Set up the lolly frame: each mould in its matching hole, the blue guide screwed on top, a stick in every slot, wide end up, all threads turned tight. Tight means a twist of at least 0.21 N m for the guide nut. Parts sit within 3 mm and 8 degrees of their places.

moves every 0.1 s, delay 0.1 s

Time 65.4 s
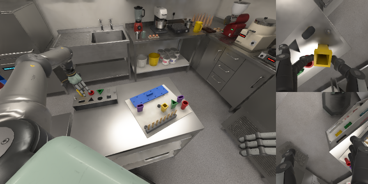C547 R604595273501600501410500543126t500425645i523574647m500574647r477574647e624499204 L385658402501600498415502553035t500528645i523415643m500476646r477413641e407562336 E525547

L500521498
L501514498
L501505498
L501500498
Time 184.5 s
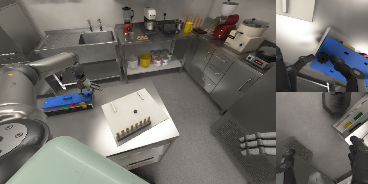C547 R604595273501600501410500543126t500425645i523574647m500574647r477574647e624499204 L403661395500600500428500431036t500528645i523401632m500474646r477398629e393563326 E525547

L500498499501445500500
L499498498501445501500t500498500i500496497m500501500
L500498498500445501500t500497499m500503499
L500499498500445500500t500492498i500499499m500511497r500503503
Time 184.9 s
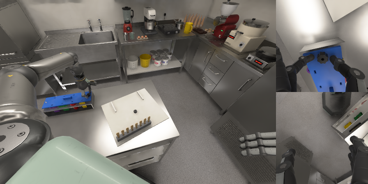C547 R604595273501600501410500543126t500425645i523574647m500574647r477574647e624499204 L402660395500600500503500400035t500527645i523400631m500474646r477398629e393564326 E525547

L500499498501445500500t500497500i500498498m500502500r500499500
L500499498500449500500t500496500m500502501
L500499498500468500500t500502501m500501502r500499499
hold
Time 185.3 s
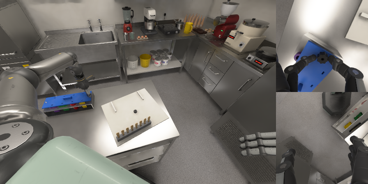C547 R604595273501600501410500543126t500425645i523574647m500574647r477574647e624499204 L402661395500600500573500432027t500524645i523397629m500479646r477398630e393567326 E525547

Lm500504500
Lm500505500
Lt500494499i500501501m500508498r500499499
Lt500486496i500506505m500519492r500501501
Lt500479492m500529485r500504504
Lt500479492i500506505m500530485r500507505
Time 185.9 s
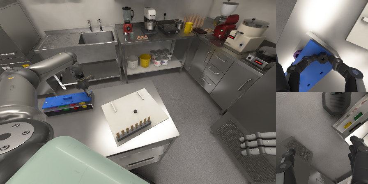C547 R604595273501600501410500543126t500425645i523574647m500574647r477574647e624499204 L402661395500600500574500433023t500523645i523400631m500483646r477400632e393567325 E525547

Lt500479492i500506505m500531485r500508506
Li500506505r500507505
Li500507505r500507504
Lt500485495i500507505m500523490r500507504
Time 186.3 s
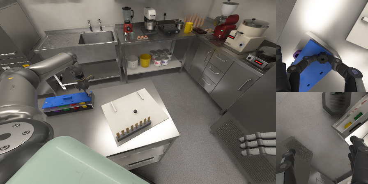C547 R604595273501600501410500543126t500425645i523574647m500574647r477574647e624499204 L402661395500600500574500433021t500522644i523405636m500483646r477408638e393567325 E525547

Lt500491498m500514495r500507504
L501497499i500504503r500507504
Lt500491497i500501501r500507503
hold
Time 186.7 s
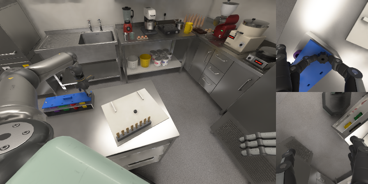C547 R604595273501600501410500543126t500425645i523574647m500574647r477574647e624499204 L402660395500600500574500433023t500523645i523412641m500483646r477416642e393567325 E525547

hold
L502498499500513500500t500489497i500499499m500516494r500502501e503496503
L502498499500528500500t500489496
L502498499500542500500m500517493
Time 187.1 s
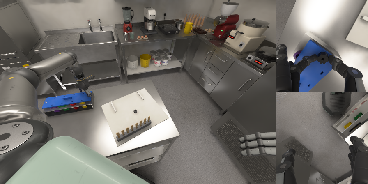C547 R604595273501600501410500543126t500425645i523574647m500574647r477574647e624499204 L402660395500600500564500423023t500523645i523413641m500482647r477422645e393565326 E525547

L502498499500551499500t500487495i500502501m500521491
L502498499500554499500t500485494i500504502m500524489
L502498498500555500500t500482493m500526487
L502498498500555500500t500481493i500504502m500529486
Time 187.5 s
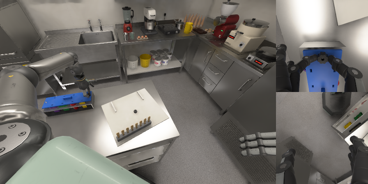C547 R604595273501600501410500543126t500425645i523574647m500574647r477574647e624499203 L403661395500600500504500400022t500523645i523414641m500483646r477423645e394565326 E525547

L502498498500554499500t500479491i500504502m500531484e502494503
L502497498500554499500i500504502
L501497498500555500500m500530485
L501498498500556500500
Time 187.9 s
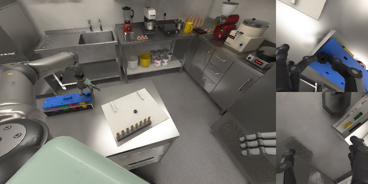C547 R604595273501600501410500543126t500425645i523574647m500574647r477574647e624499203 L403660395500600500429500429021t500522645i523418644m500484646r477423645e393562326 E525547

L501498497500554500500i500502501
L501497497500555500500
L501498498500555500500
L501498498500555500500e503494504
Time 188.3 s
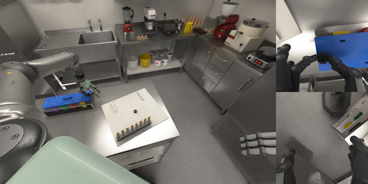C547 R604595273501600501410500543126t500425645i523574647m500574647r477574647e624499203 L403660394500600500400500506021t500522644i523420645m500483646r477423645e393561326 E525547

L501497497500555500500
L500497498500555500500
L500498498500554500500
L500498498500555500500
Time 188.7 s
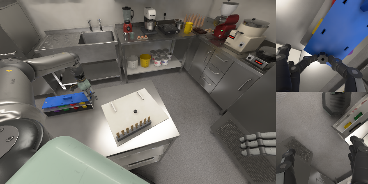C547 R604595273501600501410500543126t500425645i523574647m500574647r477574647e624499203 L403660394500600500437500578021t500522644i523421645m500483646r477423645e393559326 E525547

L500497498500555500500
L500498498500556500500
L500498498500555499500e503492503
L500498498500555499500
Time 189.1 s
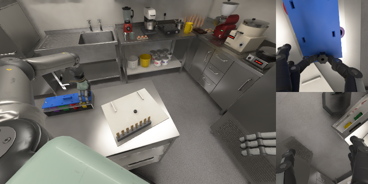C547 R604595273501600501410500543126t500425645i523574647m500574647r477574647e624499203 L403660394500600500515500599021t500522644i523421645m500483646r477423645e393558327 E525547

L500498499500555500500
L500498499500555500500
L500498499500555500500
L500498499500555500500
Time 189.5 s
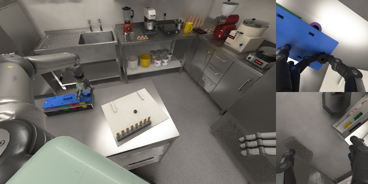C547 R604595273501600501410500543126t500425645i523574647m500574647r477574647e624499203 L402661394500600500584500555021t500522644i523421645m500483646r477423645e394555328 E525547

L501498499500551499500
L501498499500532499500
hold
hold
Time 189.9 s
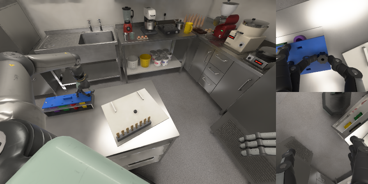C547 R604595273501600501410500543126t500425645i523574647m500574647r477574647e624499203 L402661395500600500599500490021t500522644i523421645m500483646r477423645e395554328 E525547

hold
Lt500490497m500516494
L501498498500498500500t500501500m500501500
L501498498500495500500m500499500
L501498498500492500500
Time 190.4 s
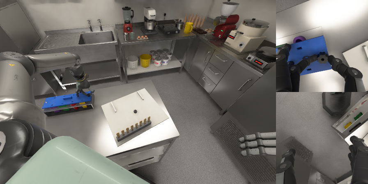C547 R604595273501600501410500543126t500425645i523574647m500574647r477574647e624499204 L402661395500600500599500490023t500522645i523421645m500482647r477423645e395554328 E525547

L501499498501488500500t500501500
L500499498501482500500m500501500
L500499498500468500500t500505500i500498499m500497500r500498499
L501499498500453500500t500507500i500488493m500493499r500487493
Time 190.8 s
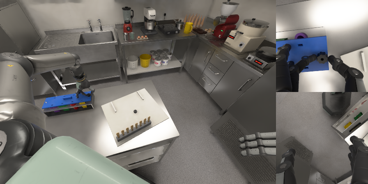C547 R604595273501600501410500543126t500425645i523574647m500574647r477574647e624499204 L402661395500600501600500509026t500524645i523421645m500480647r477423645e394554328 E525547

L501499498500446500500t500505500i500486492m500492499r500486492
L501498498500446501500t500502500i500486492m500495500r500486492e502502501
L501498498500445501500t500499500i500487491r500488492
L502498499501445500500m500501500r500490493
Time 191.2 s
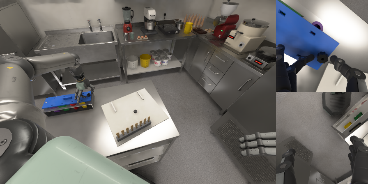C547 R604595273501600501410500543126t500425645i523574647m500574647r477574647e624499203 L403660394500600500558500581038t500529645i523406636m500473646r477408637e394556327 E525547

L500499499500444500500i500496496m500501500r500491493
L500499499500445501500i500496496
L501499499500445501500i500496496
L501499499500445500500
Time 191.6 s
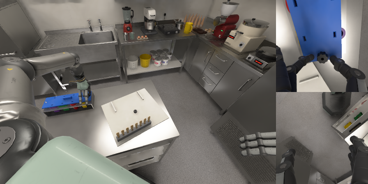C547 R604595273501600501410500543126t500425645i523574647m500574647r477574647e624499204 L403660395500600500478500598037t500528645i523403634m500474646r477398630e394559327 E525547

L501498499500445500500
L501498499500445501500e503502500
L501499499500446501500i500498498
L501499499501446500500
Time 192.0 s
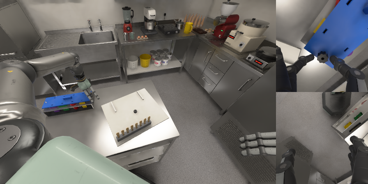C547 R604595273501600501410500543126t500425645i523574647m500574647r477574647e624499203 L403660395500600500419500558036t500528645i523402633m500474646r477398630e393560327 E525547

L500499499501445500500
L500498499500445500500i500495495
L500498499500445501500
L500499499500445501500
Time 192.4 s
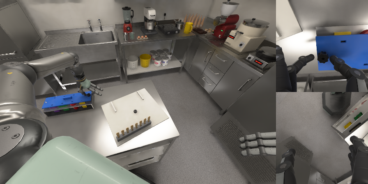C547 R604595273501600501410500543126t500425645i523574647m500574647r477574647e624499204 L403660395500600500405500469036t500528645i523403634m500474646r477398630e393562326 E525547

L500499499500445500500e503502502
L500499498500445500500
L500498499501445500500
L499499498500445501500t500499500m500501500
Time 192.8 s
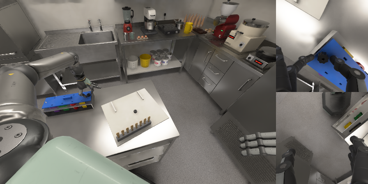C547 R604595273501600501410500543126t500425645i523574647m500574647r477574647e624499203 L403660395500600500450500414036t500528645i523402634m500474646r477398630e394563326 E525547

L499498498500445501500t500498500m500503500
L500498498501445500500t500492498i500497498m500512497r500503503
L500499498501445500500t500498500i500495495m500502500r500499499
L500499498500449500500t500496501i500495496m500503501r500499499
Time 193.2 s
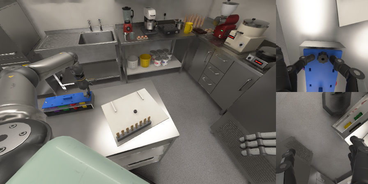C547 R604595273501600501410500543126t500425645i523574647m500574647r477574647e624499203 L402660395500600500531500405031t500526644i523402633m500477646r477398630e393565326 E525547

L501499498500468500500t500502501m500501502
Lm500503501
Lm500505500
L500499498500500500500t500494498i500501501m500508497r500499499
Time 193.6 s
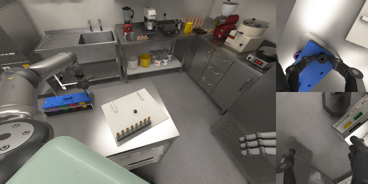C547 R604595273501600501410500543126t500425645i523574647m500574647r477574647e624499204 L402660395500600500572500430027t500525645i523397629m500481647r477399631e393567325 E525547

Lt500486496i500504503m500519492r500502501
Lt500478492i500506505m500529485r500505504
L501498498500508500500t500479492i500506505m500530485r500506505e502496502
L501498498500521500500i500506505m500530485r500505504
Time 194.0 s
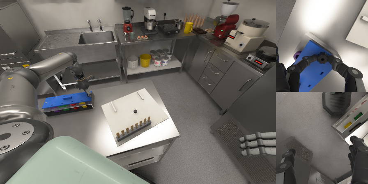C547 R604595273501600501410500543126t500425645i523574647m500574647r477574647e624499203 L402661395500600500569500427022t500522644i523402633m500482646r477406636e393566325 E525547

L501498499500535500500t500480492i500506505r500504503
L501498499500548500500t500483493i500507505m500527487
L501498499500554500500t500481493i500507505m500529486r500503502
L501498499500556499500t500480492i500504503m500530485
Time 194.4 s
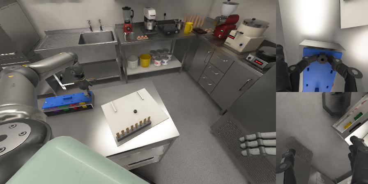C547 R604595273501600501410500543126t500425645i523574647m500574647r477574647e624499203 L403660395500600500519500402021t500522644i523409638m500483646r477409639e393565326 E525547

L501498499500551499500i500504503
L501498499500542500500i500502501r500501501
L501498499500535500500i500501500
L501498499500533500500e503495503
